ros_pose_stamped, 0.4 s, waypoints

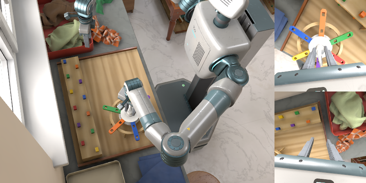R 611 -274 224, 0 0 -100, -36 -93 0, 52. L 491 145 136, 0 0 -100, 68 -73 0, 33. Base. Camera 717 677 1465, -20 -42 -89, -95 29 7
right_pose: {position: {x: 0.6112, y: -0.2741, z: 0.2236}, orientation: {x: -0.983, y: 0.183, z: -0.001, w: 0.001}}
right_gripper: {position: 0.0516}
left_pose: {position: {x: 0.4906, y: 0.1452, z: 0.1356}, orientation: {x: -0.930, y: -0.368, z: 0.000, w: 0.001}}
left_gripper: {position: 0.0329}
base: {forward: 0.0000, left: 0.0000, turn_left: 0.000}

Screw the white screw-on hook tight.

right_pose: {position: {x: 0.6116, y: -0.2746, z: 0.2227}, orientation: {x: -0.983, y: 0.183, z: -0.001, w: 0.000}}
left_pose: {position: {x: 0.4903, y: 0.1453, z: 0.1287}, orientation: {x: -0.990, y: 0.144, z: 0.000, w: 0.001}}
left_gripper: {position: 0.0231}
base: {forward: -0.0002, left: -0.0005, turn_left: 0.000}
